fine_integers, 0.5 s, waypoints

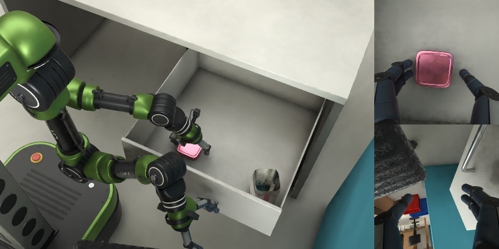R 72 -652 112, 22 -50 -84, 98 13 17, 96, tips 0 -57 146, 12 56 147, -12 56 147. L 338 -475 28, 22 0 -97, 0 -100 0, 92, tips 0 55 146, 12 -54 147, -12 -54 147. Camera -309 -800 1213, 50 26 -83, 46 -89 -1
7207,-65217,11249,17523,19123,-3178,9642,0,-5703,14606,1152,5650,14690,-1151,5650,14690,33769,-47539,2842,-31173,50,-3541,9204,0,5465,14629,1152,-5448,14708,-1151,-5449,14707

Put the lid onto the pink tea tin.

7202,-65216,11260,17523,19123,-3174,9830,0,-5762,14608,1151,5728,14678,-1152,5727,14678,33782,-47323,1635,-31204,61,-3559,10156,0,5985,14523,1152,-5892,14603,-1152,-5892,14603
